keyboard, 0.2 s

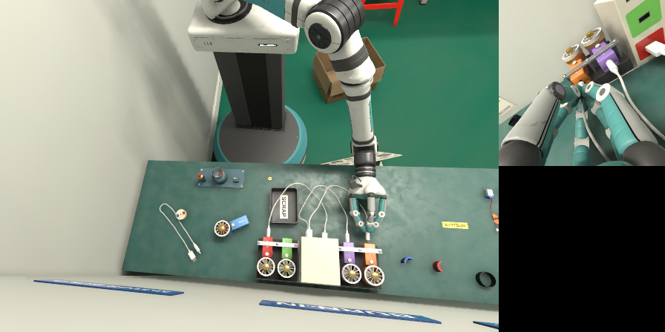R 248 830 131, -8 17 -98, 1 99 17, 1, tips 0 -10 146, 9 -3 147, 5 6 147, -4 6 146, -8 -2 147. Base. Camera 1681, -12 92 38, 99 13 0

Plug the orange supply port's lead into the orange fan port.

> s3 x1
